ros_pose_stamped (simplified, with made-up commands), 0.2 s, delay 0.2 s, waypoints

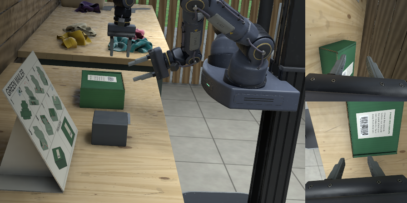R 525 -98 166, 1 0 -100, 100 0 1, 56. L 483 131 154, 93 0 -37, 37 0 93, 50. Base. Camera 645 1949 637, -13 -94 -31, -99 10 9
right_pose: {position: {x: 0.5253, y: -0.0978, z: 0.1660}, orientation: {x: 0.708, y: 0.706, z: 0.004, w: 0.001}}
right_gripper: {position: 0.0559}
left_pose: {position: {x: 0.4825, y: 0.1309, z: 0.1545}, orientation: {x: 0.588, y: 0.583, z: 0.396, w: 0.397}}
left_gripper: {position: 0.0502}
base: {forward: 0.0000, left: 0.0000, turn_left: 0.000}

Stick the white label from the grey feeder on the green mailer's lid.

right_pose: {position: {x: 0.4938, y: -0.1678, z: 0.1911}, orientation: {x: 0.708, y: 0.707, z: -0.001, w: 0.001}}
right_gripper: {position: 0.0599}
left_pose: {position: {x: 0.4826, y: 0.1313, z: 0.1541}, orientation: {x: 0.587, y: 0.584, z: 0.396, w: 0.397}}
base: {forward: -0.0009, left: -0.0004, turn_left: 0.000}
